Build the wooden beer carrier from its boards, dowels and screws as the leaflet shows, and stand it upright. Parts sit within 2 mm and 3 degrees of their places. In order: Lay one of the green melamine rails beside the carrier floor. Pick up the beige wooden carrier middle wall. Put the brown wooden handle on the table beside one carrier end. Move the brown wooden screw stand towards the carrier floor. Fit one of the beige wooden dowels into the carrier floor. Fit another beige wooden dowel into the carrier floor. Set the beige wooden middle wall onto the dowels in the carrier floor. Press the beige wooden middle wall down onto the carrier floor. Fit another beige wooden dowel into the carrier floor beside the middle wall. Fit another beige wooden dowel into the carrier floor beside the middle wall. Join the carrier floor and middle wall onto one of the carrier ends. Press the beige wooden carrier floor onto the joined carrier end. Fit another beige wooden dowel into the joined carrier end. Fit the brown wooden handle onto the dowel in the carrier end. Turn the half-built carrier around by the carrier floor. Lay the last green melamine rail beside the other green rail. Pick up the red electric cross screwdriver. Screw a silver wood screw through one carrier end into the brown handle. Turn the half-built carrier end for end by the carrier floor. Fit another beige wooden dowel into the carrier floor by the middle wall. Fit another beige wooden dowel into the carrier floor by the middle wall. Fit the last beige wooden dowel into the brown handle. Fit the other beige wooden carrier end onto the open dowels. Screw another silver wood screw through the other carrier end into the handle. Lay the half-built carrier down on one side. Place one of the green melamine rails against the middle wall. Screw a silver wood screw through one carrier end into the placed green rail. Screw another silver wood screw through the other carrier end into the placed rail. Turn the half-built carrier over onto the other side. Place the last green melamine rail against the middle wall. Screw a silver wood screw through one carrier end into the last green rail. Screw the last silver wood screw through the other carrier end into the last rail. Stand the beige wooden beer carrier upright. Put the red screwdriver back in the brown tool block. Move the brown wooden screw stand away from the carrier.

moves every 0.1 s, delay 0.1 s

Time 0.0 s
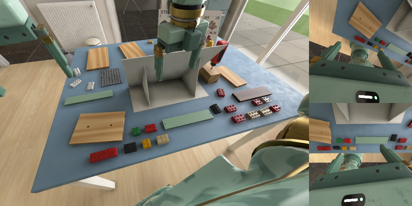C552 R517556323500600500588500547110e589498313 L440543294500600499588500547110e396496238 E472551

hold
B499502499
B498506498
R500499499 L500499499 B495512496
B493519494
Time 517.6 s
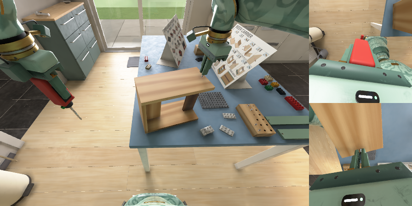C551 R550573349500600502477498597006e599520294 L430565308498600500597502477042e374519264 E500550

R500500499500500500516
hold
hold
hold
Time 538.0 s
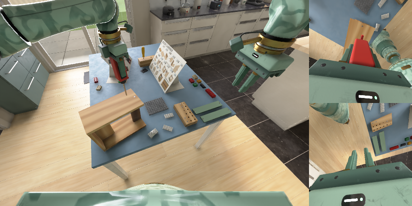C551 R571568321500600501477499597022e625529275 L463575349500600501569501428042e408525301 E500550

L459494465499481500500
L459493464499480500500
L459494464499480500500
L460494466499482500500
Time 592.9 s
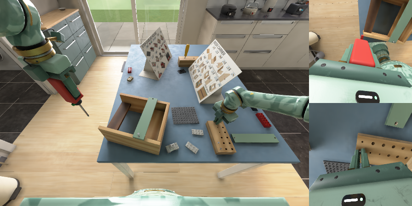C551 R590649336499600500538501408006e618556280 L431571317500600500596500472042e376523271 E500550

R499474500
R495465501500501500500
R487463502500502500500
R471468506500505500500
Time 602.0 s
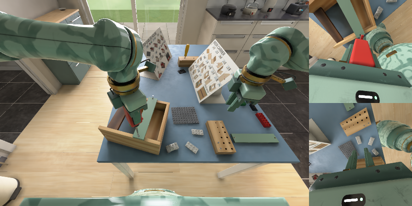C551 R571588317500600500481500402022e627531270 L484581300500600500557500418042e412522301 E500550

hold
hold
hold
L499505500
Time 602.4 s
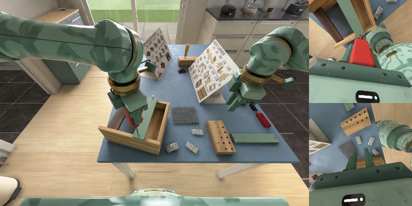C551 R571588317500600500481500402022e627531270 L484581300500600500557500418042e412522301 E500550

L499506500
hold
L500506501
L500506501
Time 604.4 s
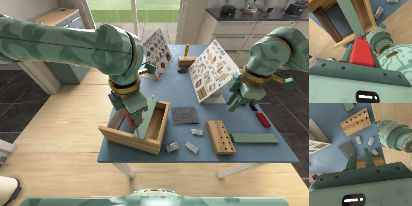C551 R571588317500600500481500402022e627531271 L484583300500600501558501418042e412523301 E500550

L499512501
hold
hold
L499512501
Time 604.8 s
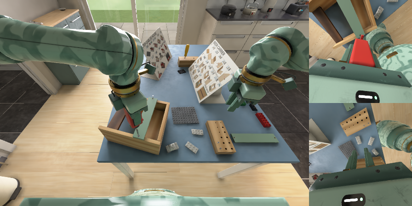C551 R571588317500600500481500402022e627531271 L484583301500600500558500418042e412523301 E500550

hold
hold
hold
L500512500
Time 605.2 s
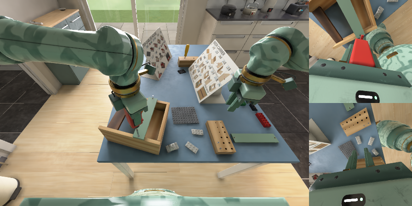C551 R571588317500600500481500402022e627531271 L484583301500600500558500418042e412524301 E500550

hold
hold
L499511501
L499511501
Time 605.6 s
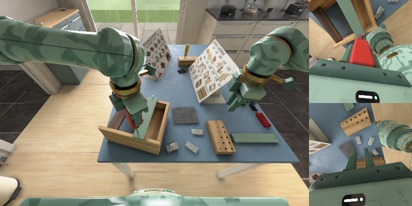C551 R571588317500600500481500402022e627531271 L484584300499600501558501419042e412524301 E500550

L499511501
L499511501
L499511501
L499511501
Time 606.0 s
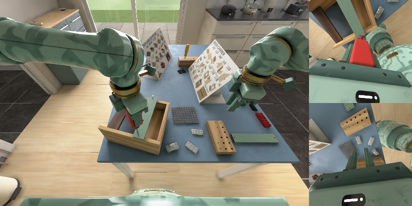C551 R571588317500600500481500402022e627531271 L484584301500600500558500419042e412524301 E500550

hold
L499511501
hold
L499511500
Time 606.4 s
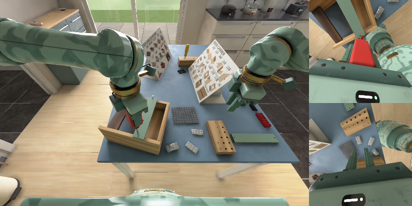C551 R571588317500600500481500402022e627531271 L484584301500600500558500419042e412524301 E500550

hold
L499511501
L499511501
hold
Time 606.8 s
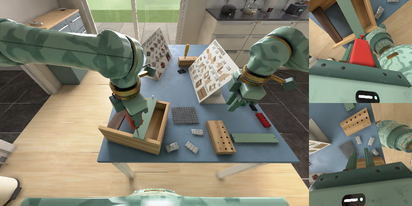C551 R571588317500600500481500402022e627531271 L484585301500600500558500419042e412524302 E500550

L499511501
hold
L499511501
hold
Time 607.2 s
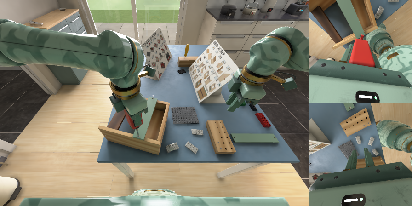C551 R571588317500600500481500402022e627531271 L484585301500600500558500419042e412525302 E500550

L499512500
hold
hold
hold
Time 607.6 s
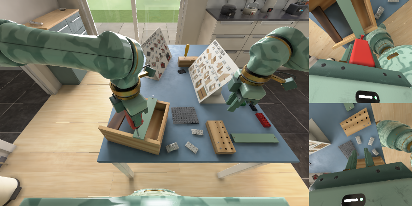C551 R571588317500600500481500402022e627531271 L484585300500600501558501419042e412525302 E500550

L500512501
hold
hold
L499512501
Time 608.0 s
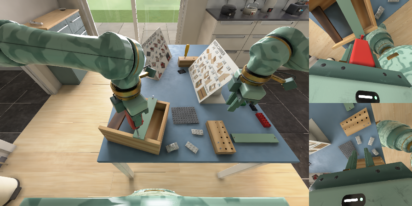C551 R571588317500600500481500402022e627531271 L484585301499600500559501419042e412525302 E500550

hold
hold
L499512501
hold
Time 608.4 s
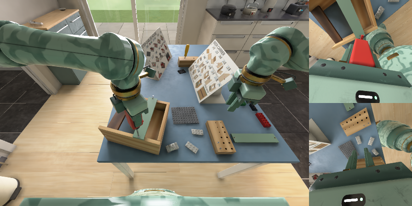C551 R571588317500600500481500402022e627531271 L484586301500600500559500419042e412525302 E500550

hold
L499512501
hold
L499512500
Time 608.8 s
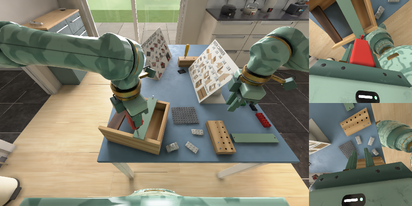C551 R571588317500600500481500402022e627531271 L484586301500600500559500419042e412525302 E500550

hold
L499512501
L499513501
hold
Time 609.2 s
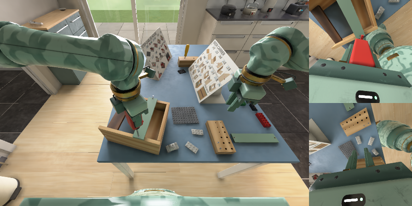C551 R571588317500600500481500402022e627531271 L484586301500600500559500419042e412525302 E500550

hold
hold
L499514501
hold
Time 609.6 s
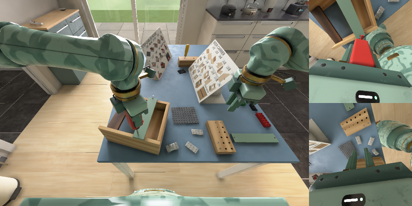C551 R571588317500600500481500402022e627531271 L484586301500600500559500419042e412525302 E500550

hold
hold
hold
hold
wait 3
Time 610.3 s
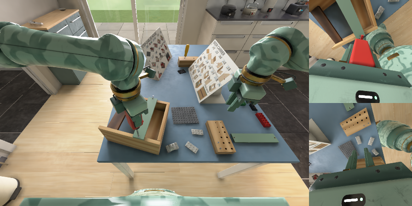C550 R571588317500600500481500402022e627531271 L484586301500600500558500419042e412525302 E500550

hold
L499502501
L500490502
L502477507
L505468515
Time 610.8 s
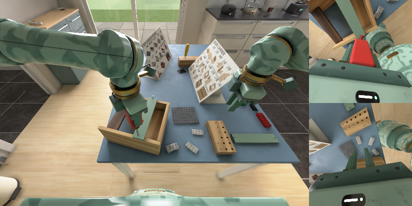C551 R572588316500600500481500402022e627530270 L484582301500600500557500418042e412522300 E500550

L508475528
L512485542e515502506
L513491549501500499500e518507508
L513492549
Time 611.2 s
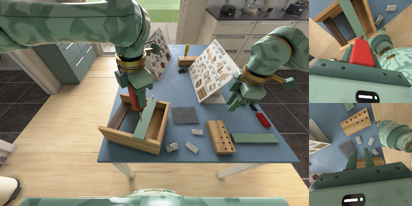C551 R571588317500600500481500402022e627530270 L488575315500600500557500418042e416520301 E500550

L513491548
L514492548
L514492549
L513493549
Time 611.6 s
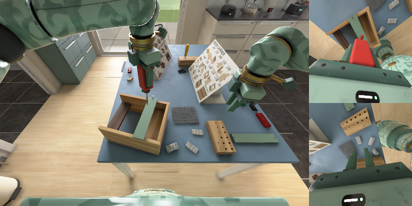C551 R571588317500600500481500402022e627531270 L493572335500600500557500418042e426522305 E500550

L512499546
L511508539
L507517524
L502520509
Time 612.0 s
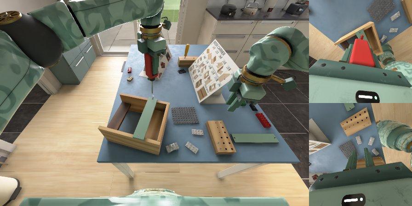C551 R571588317500600500481500402022e627531270 L498574353500600500557500418042e442525306 E500550

L500514501501500499500
hold
L500499499
hold
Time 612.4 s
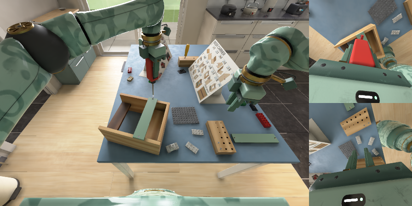C551 R572588317500600500481500402022e627531270 L498579354501600501557500418042e443529307 E500550

hold
L501499500
L501500500499500500500
L501502500
L501503500
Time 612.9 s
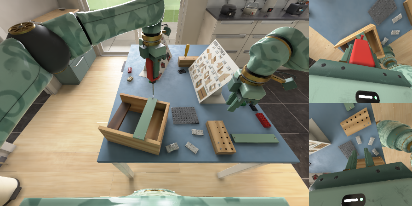C551 R572588317500600500481500402022e627531270 L499579355501600500557499418042e444529307 E500550

L500503500
L500503499
L499504499
L498505500
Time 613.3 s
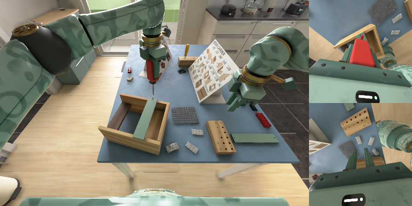C551 R572588317500600500481500402022e627531270 L499580355501600500557499418042e444530307 E500550

L498506501
L498504501
L498505500500500501500
hold
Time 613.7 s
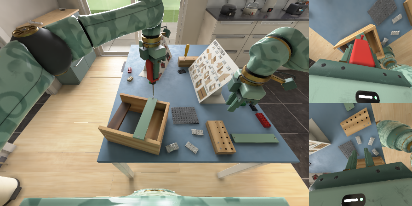C551 R571588317500600500481500402022e627531270 L499581355502600500557499418042e444531307 E500550

hold
L498506500
hold
hold
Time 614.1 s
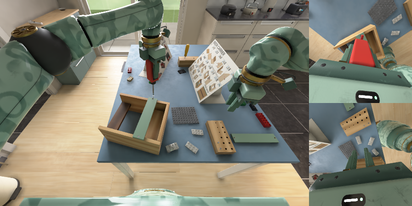C551 R571588317500600500481500402022e627531271 L498581355502600501557499418042e443531308 E500550

L498507500
hold
hold
hold
